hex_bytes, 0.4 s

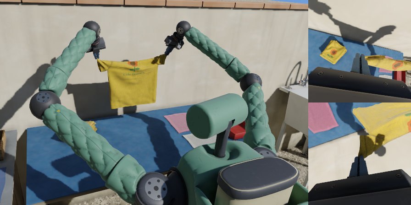R 106 401 1663, -39 82 41, -88 -20 -42, 3. L -312 402 1487, -2 82 57, 92 -21 34, 3. Base. Camera 1736, 2 41 91, 100 -5 0

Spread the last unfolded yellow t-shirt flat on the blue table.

7EC7FC80D7FE7F97E6FFF8177FB80A805808821FFE800800800
